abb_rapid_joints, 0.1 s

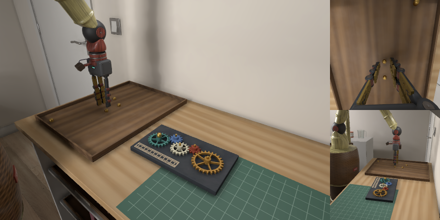R joints -15 19 32 94 0 34 -1, 554 144 898, -1 0 -100, -29 96 0, 32. Torso joints 247. Camera 316 -639 1277, 51 72 -48, 82 -57 0
MoveAbsJ [-15.3,19.2,32.2,94.5,0.0,34.3,-1.4], vmax, fine, tool0;
g_MoveTo 31.5;
Set_torso [247.5];

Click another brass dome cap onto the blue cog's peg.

MoveAbsJ [-15.2,19.1,32.3,94.5,0.1,34.3,-1.6], vmax, fine, tool0;
